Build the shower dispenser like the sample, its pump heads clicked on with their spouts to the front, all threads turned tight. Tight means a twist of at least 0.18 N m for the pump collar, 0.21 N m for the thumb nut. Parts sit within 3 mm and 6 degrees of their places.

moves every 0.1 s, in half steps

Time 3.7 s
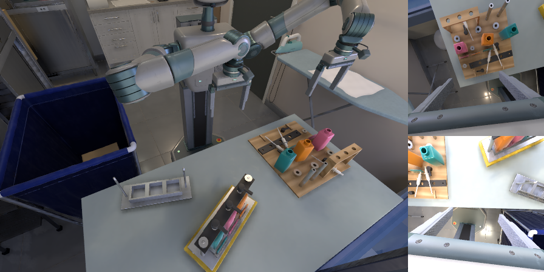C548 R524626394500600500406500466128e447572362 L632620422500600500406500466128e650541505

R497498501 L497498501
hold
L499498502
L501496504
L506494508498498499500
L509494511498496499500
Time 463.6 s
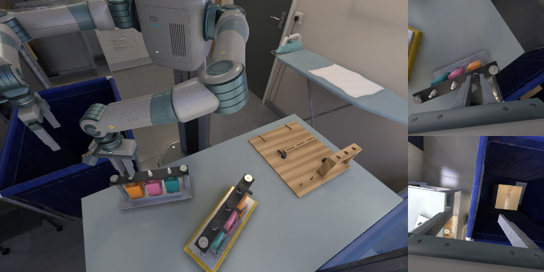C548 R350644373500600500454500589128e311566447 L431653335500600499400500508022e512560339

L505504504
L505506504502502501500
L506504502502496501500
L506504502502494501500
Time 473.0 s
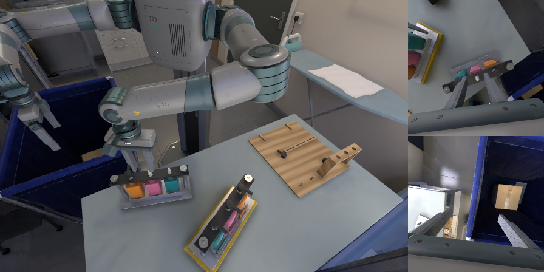C548 R350644373500600500454500589128e311566448 L452638330499600498400499505046e536552339

L649494469496496499500
L650494471496494499500e631494530
L652494474496494499500
L652492480496494499500
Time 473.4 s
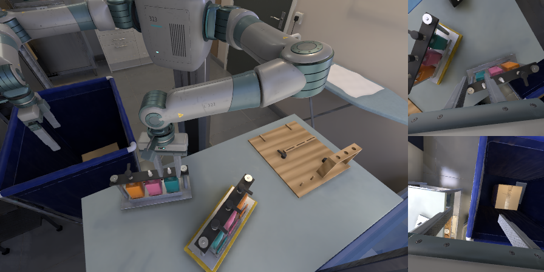C548 R350644373500600500454500589128e311566448 L475637325499600496400499503046e558551344

L652494487496496499500
L653494496496496499500
L653494502494496500500e627502569
L652496510494494500500e622504576
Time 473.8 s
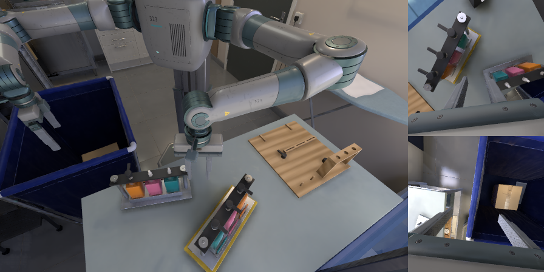C548 R350644373500600500454500589128e311566448 L499636323500600493400500500046e579551353

L650496518494494500500e620506584
L649498526496494499500e616514591
L649498534496494499500e614516601
L646500542496494499500e611518610
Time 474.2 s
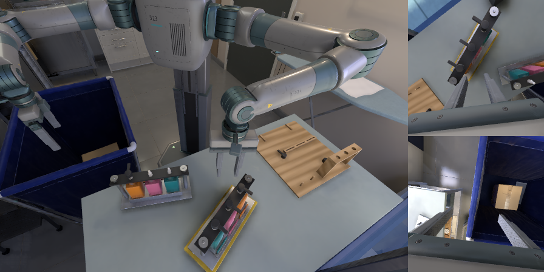C548 R350644373500600500454500589128e311566448 L520636326499600491400499498046e599553368

L644498549494494498500
L639500558
L637506564494496498500
L631520568496496499500
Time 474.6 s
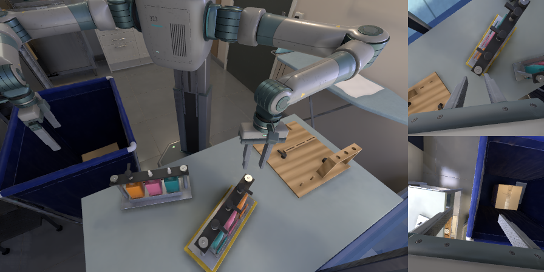C548 R350644373500600500454500589128e311566447 L543636333500599488400499495046e616557388

L624538570496494499500
L613560573496494499500
L604576574
L597584576496496499500
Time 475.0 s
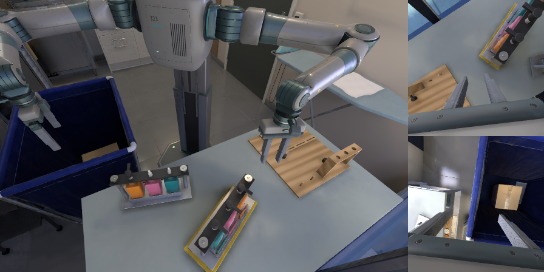C548 R350644373500600500454500589128e311566447 L562643344500599486400499492046e627562410

L591586581496496499500e531522617
L588586586496496499500e525520616
L585586589496496499500e519518614
L584586591496496499500
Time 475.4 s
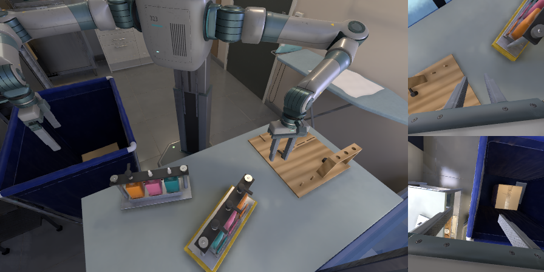C548 R350644373500600500454500589128e311566447 L579659357501599483401500490046e632565429

L584586591496496499500
L583586593496496499500
L584586591496496499500e502500591
L584586591496496499500e499502586
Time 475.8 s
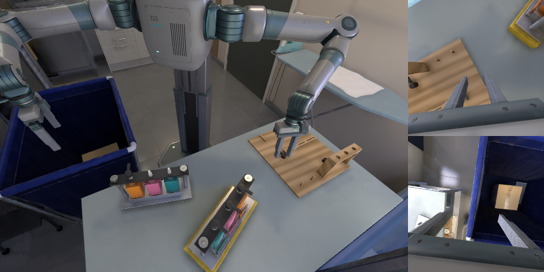C548 R350644373500600500454500589128e311566447 L590671370502598482401500488046e633565445

L581582588496496499500e497506581
L569570577
L554554560
L534534538
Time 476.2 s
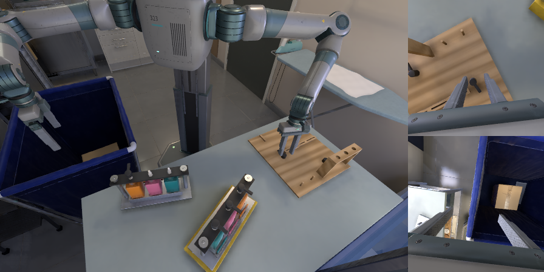C548 R350644373500600500454500589128e311566447 L604685383503598480401500486046e633566456

hold
hold
hold
L501498504
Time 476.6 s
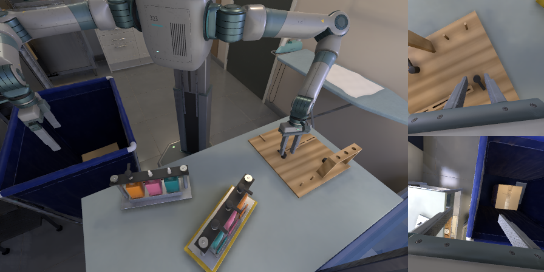C548 R350644372500600500454500589128e311566447 L606687386503598480401500486046e633566458

hold
hold
hold
L497498501
L496500501
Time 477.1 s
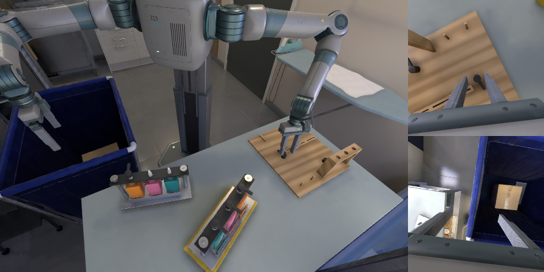C548 R350644373500600500454500589128e311566447 L606687386503598480401500486046e632566458

hold
hold
hold
L499514504498498499500
L498532506
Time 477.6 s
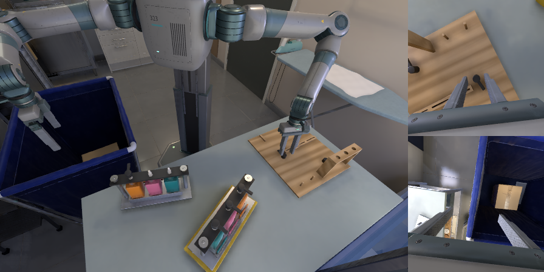C548 R350644373500600500454500589128e311566447 L606688386503598480401500486046e633566457

L499542504
L499542504
L501528503
hold
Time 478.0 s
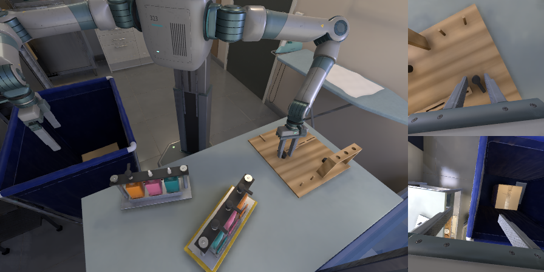C548 R350644372500600500454500589128e311566447 L606694386503598479401500485046e633570455

L499504502
L499500502500500500469
hold
hold
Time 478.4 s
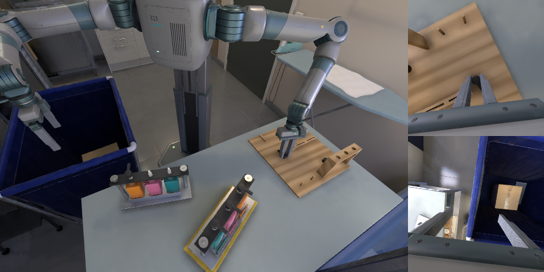C548 R350644373500600500454500589128e311566447 L605695386503598479401500485023e633570454

hold
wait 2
L496474499500500500490e499496515
L490448492e500484519
L470422471498502499500
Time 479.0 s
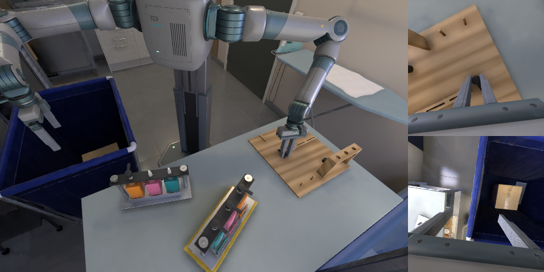C548 R350644372500600500454500589128e311566447 L605692386503598480401500485022e632569456

L449408450498506499500
L431404429500508500500
L422406418500508500500e503494432
L417410414500508500500e503498421
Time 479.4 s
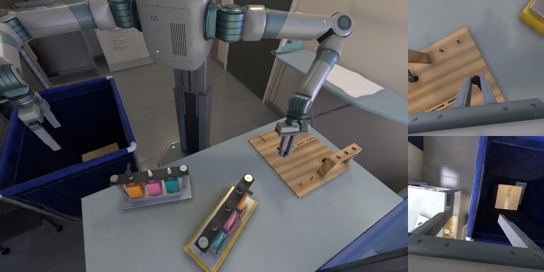C548 R350644373500600500454500589128e311566447 L598680378503598479401500488022e633566450

L415412413500508500500e500502411
L415412413500508500500e497496400
L415412413500508500500e493498394
L412410414499510502500
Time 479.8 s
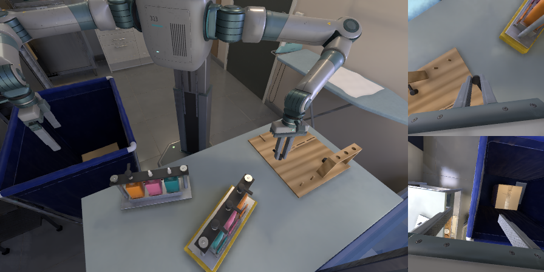C548 R350644373500600500454500589128e311566447 L583664362502598479400500492022e633566436

L411408418500510500500
L409406424500510500500
L405404429500508500500
L404404433500508500500
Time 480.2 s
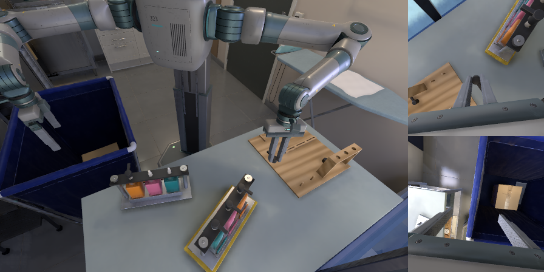C548 R350644372500600500454500589128e311566447 L569650349501598479400500497022e630564419

L401406436500510500500
L392420437500510500500
L383438439500510500500
L373460439499510502500e425458362
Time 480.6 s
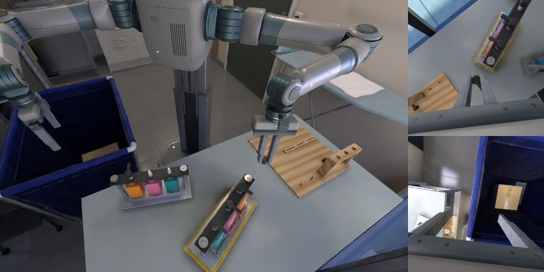C548 R350644373500600500454500589128e311566447 L552637339500598480400501502022e623560399

L365478443499512502500e415464361
L359490449497512501500e404466363
L356496459498512499500e393470366
L353498467500512500500e386474374
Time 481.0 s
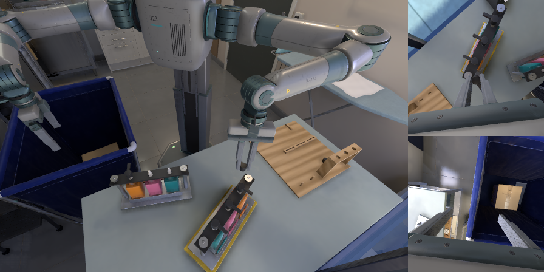C548 R350644372500600500454500589128e311566447 L533634331499598479400500508022e608554377

L351498472499512502500e384478386
L350502482499512502500
L350506489499512502500
L349510499499512502500
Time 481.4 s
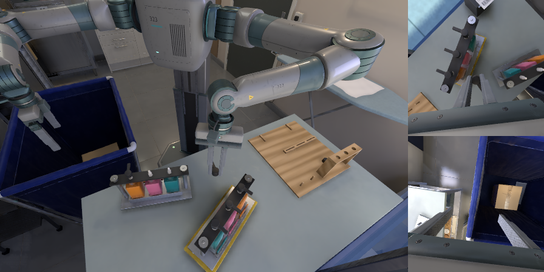C548 R350644373500600500454500589128e311566447 L507635326497598480401501515022e590551360

L351512506499512502500e367500418
L350512514499510502500e360500427
L352512521499510502500e359504435
L353514525500510500500e357506442
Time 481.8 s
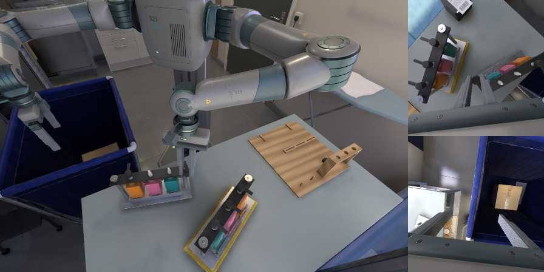C548 R350644373500600500454500589128e311566448 L483637327496598480402500521022e568551348

L352512527500510500500e356510451
L354514528499510502500e353510460
L358512527499510502500
L379510523499510502500
